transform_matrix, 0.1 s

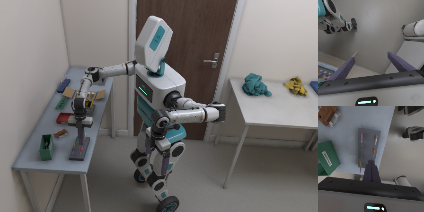R 549 -14 84, 11 17 -98, -84 54 0, 0. L 351 489 313, 0 0 -100, 0 100 0, 128. Base. Camera 837 1172 1262, -46 -66 -60, -85 52 7
right matrix: -0.530 -0.840 0.113 0.549 -0.822 0.542 0.174 -0.014 -0.207 -0.001 -0.978 0.084; gripper: 0.000
left matrix: -1.000 0.000 0.000 0.351 0.000 1.000 0.000 0.489 0.000 0.000 -1.000 0.313; gripper: 0.128
base: 0.000 0.000 0.000

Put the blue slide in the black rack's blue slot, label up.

right matrix: -0.530 -0.840 0.113 0.549 -0.822 0.542 0.174 -0.014 -0.208 -0.001 -0.978 0.103
